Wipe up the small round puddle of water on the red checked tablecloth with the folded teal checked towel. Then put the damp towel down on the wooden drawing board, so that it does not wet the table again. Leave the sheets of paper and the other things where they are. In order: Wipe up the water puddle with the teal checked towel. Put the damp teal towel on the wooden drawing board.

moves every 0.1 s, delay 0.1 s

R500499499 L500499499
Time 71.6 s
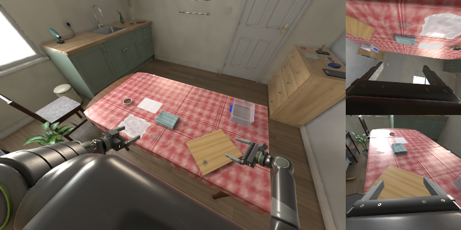C550 R579654320441550564567485573110e581633219 L439635333551547572416508554110e364578248

L500499500500499500500
L497500504499496498500
L493503512498492495500
R501500499 L489506521496486491500
L485508529494480487500
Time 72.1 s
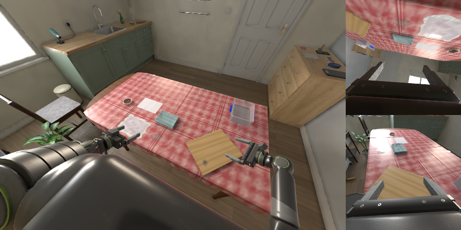C550 R579654320441550564567485573110e581633219 L436637341543546578410520538110e365583249

L482511535492475483500
L480514539491471478500
L480517542490467473500
L483520542489464469500
L488523541488463466500
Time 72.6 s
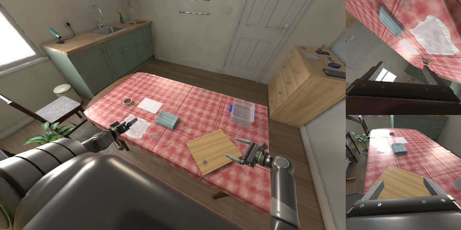C550 R579654320441550564567485573110e581633219 L426647364515548586427565477110e376602256

L495527539487462463500
L505529536486462461500
L517530532485462460500
R500499498 L528529528485464460500
L539526523484466461500
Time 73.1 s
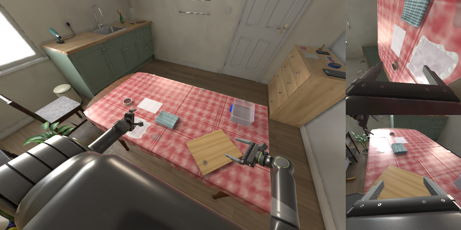C550 R579654320441550564567485573110e581633219 L432663381500565576510576436110e398621275

L548522518483468464500
L554516514483472467500
L556511510483475471500
L555506506483479475500
L551501502485483479500
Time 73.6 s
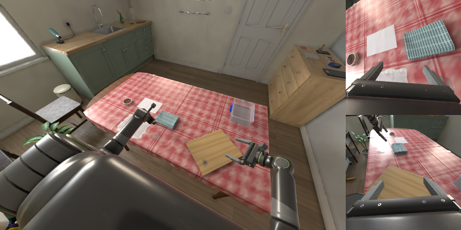C550 R579654320441550564567485573110e580633218 L463672389512585551581522445110e423628293

L544498500487487484500
L534497499489490488500
L524497498493494492500
L512498498496497496500
L504498499
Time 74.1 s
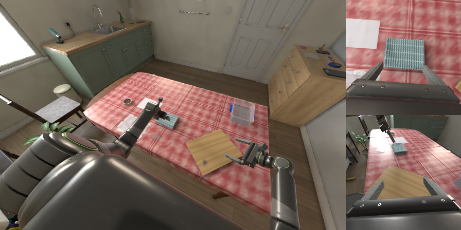C550 R579654319441550564567485573110e580633218 L477671389520589541589500455110e433627301

hold
hold
hold
hold
L499499498
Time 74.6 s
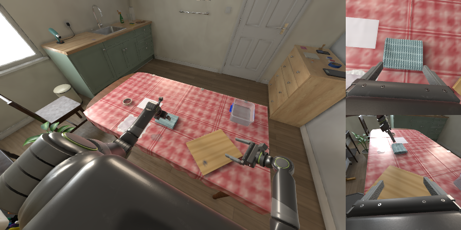C550 R579654319441550564567485573110e580633218 L477671389521589540589500455110e434627301

hold
hold
hold
L504508506500500500495
L509519513500501500490
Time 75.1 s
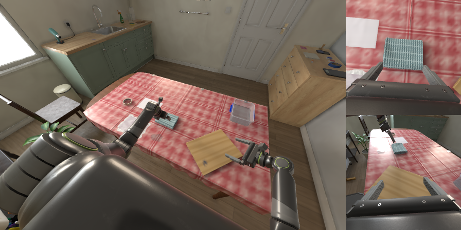C550 R579653320441550564567485573110e580633219 L479674391521589540589500455110e435627302

L512525516
L512526516500501500490
L509524512
L505521507
L503518503
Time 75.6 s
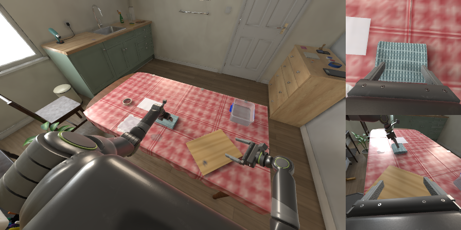C550 R579654319441550564567485573110e580633218 L483687398521589540589500454099e444623309

L502514502501500500460
L501510501501500500460
L500505500500500500490
L499502499500500500490
L499501498500500500490
